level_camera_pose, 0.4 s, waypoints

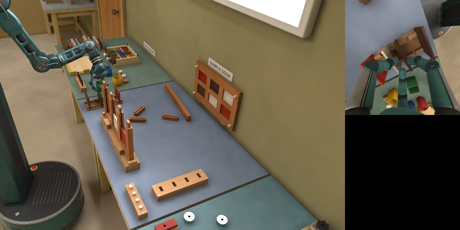R -390 831 1445, -6 100 -3, -83 -3 56, 24, tips 0 -20 152, 18 10 153, -18 10 153. Base. Camera 939, 2 57 82, 100 -4 0
R402708611494600497417497556024t500500500i500500500m500500500 B500500500

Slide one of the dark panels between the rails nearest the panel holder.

R402714611494600497417497555024
